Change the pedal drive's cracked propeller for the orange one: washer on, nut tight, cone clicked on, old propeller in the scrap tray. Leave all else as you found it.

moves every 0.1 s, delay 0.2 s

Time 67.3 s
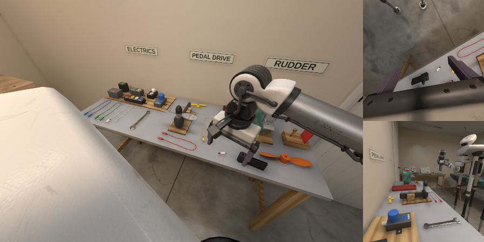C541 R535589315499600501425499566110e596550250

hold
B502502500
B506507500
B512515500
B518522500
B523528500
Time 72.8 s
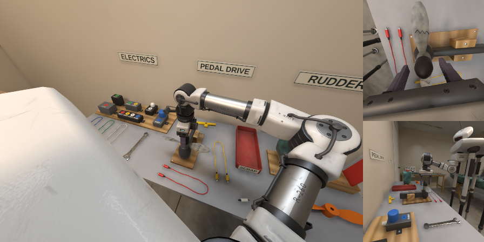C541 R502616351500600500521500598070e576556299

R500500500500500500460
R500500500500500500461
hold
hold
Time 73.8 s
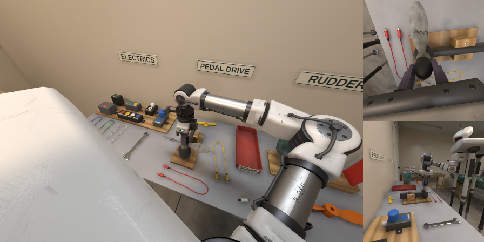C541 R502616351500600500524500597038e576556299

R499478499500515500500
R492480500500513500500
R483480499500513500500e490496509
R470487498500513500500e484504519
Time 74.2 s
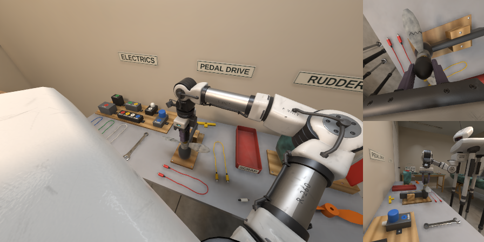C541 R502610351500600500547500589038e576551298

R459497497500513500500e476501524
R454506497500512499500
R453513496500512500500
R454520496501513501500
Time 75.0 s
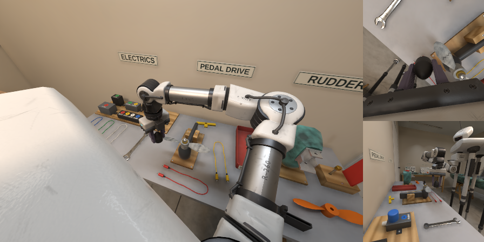C541 R470613348500600500577500564038e554550314

R474542498501513500500
R481543498500512500500
R487542499500512501500
R493537500500513501500
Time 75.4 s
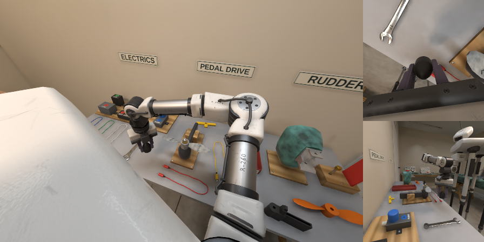C541 R456629347500600500588500547038e542556322

R496530500501513500500
R499522500501513500500
R500515499500512500520
R500507500500507500500
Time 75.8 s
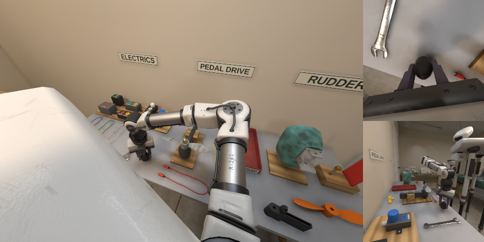C541 R452646347500600500596500529038e537563325

R500502500
hold
hold
hold
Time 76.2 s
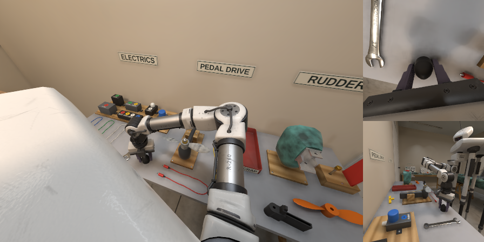C541 R452650347500600500598500518050e537565326

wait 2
R500496500
R500491500
R500482500
R501474500500502500480
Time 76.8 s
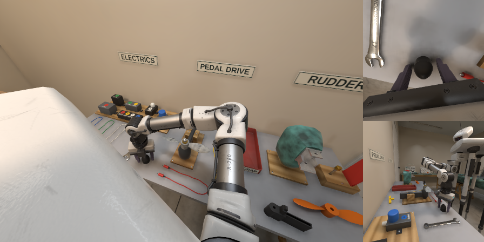C541 R452649347500600500598500518058e537565326

R504467500500508500500
R509463501500514500500
R517464502500517499500
R523468502499517500500e520484487
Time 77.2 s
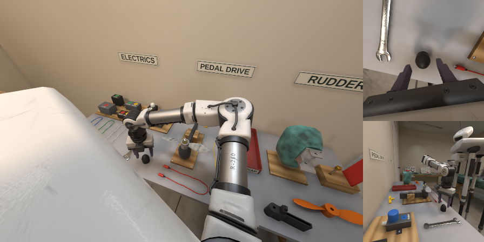C541 R454637347499600500599500510056e540556323

R527471502499517500500e526497488
R530474502500518500500e529500486
R533477503500518500500e527494483
R535479503500517499500e527497483
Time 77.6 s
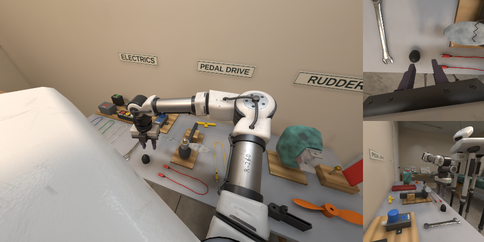C541 R462624348500600500599500488038e547553319

R536481502500517499500e528505484
R537484503500518500500e527502482
R538486503500518500500
R537488503499517500500
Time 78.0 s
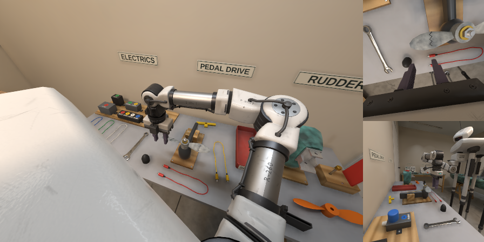C541 R477614349500600500592500462038e560552312

R537491503499517500500
R535495503500517499500
R527501502500517499500e515505487
R518506501500517500500e513518495
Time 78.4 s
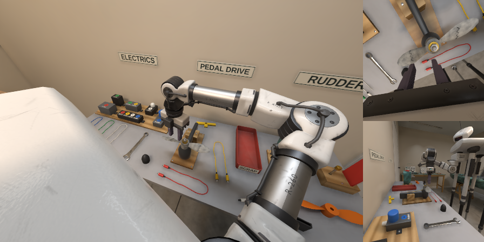C541 R494609351499600500579500438038e571550302

R509508501500518500500e507513499
R503507500500517499500
R499504499500510499500
R499501500
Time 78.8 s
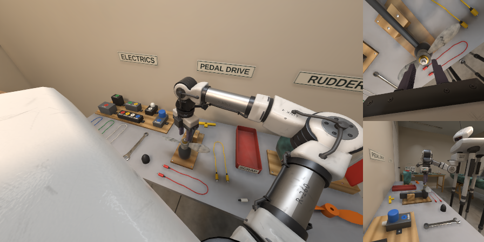C541 R502611351499600500560500420038e576554298

hold
hold
R500502500500507500484
R500503500500514500500
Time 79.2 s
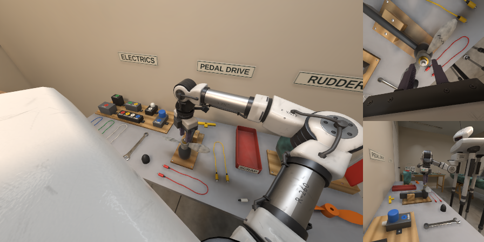C541 R502612351500600500552500415038e576553298

R500503500500517500500
R501503501500517500500
R501503501501517500500
R500503500501516500500
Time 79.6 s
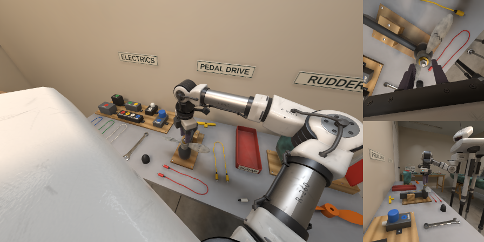C541 R502613351500600500537500407031e575552298

R500504500500509500500
R500505500
R500505500500500500500
R500505500
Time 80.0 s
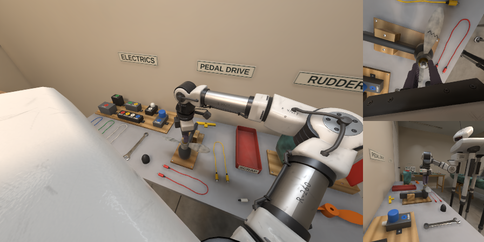C541 R503614352500600500517500401022e575551297

R500504500
R500502500500500500478
R500501500
R500501500
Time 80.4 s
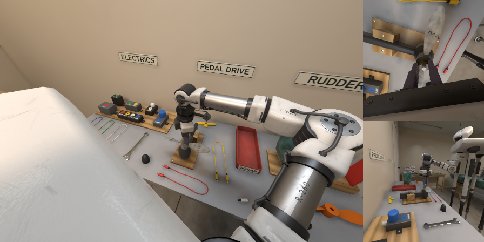C541 R503616352500600500516500401022e575552298

hold
hold
R500501501
hold
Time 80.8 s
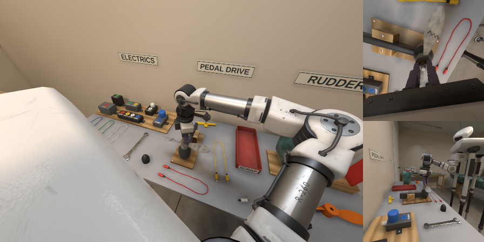C541 R503617352500600500516500401016e575552298

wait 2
R500501501500486500500
R500500501500471500500
R500500501500464500500e503513503
R500499501500463501500
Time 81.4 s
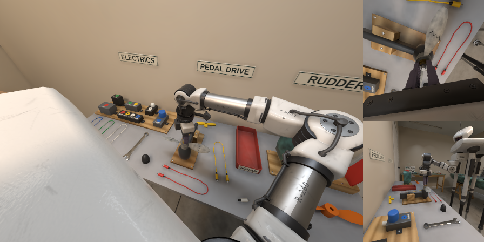C541 R503617352500600500528500404016e576552298

R500499500500469501500
R500499500500477500500
R500499500500481500500
R500499500500482500500
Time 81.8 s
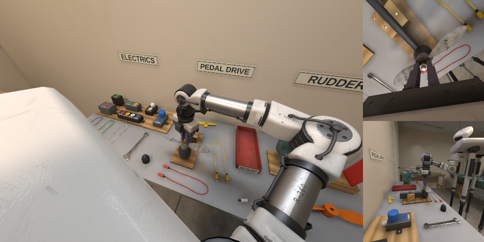C541 R503617351500600500569500428016e577557299

R500499500500482500500
R500499500500479500500
R500499500500467500500
R500499500499454500500
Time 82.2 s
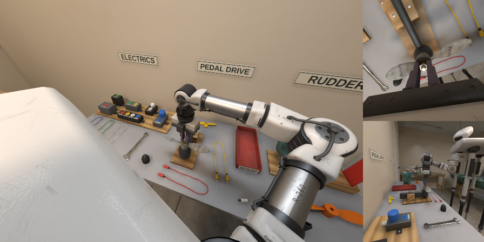C541 R503617352500600500587500450016e577559299

R500499500499447500500e501516504
R500499500499445500500
R501499500499445500500
R501499500499446500500
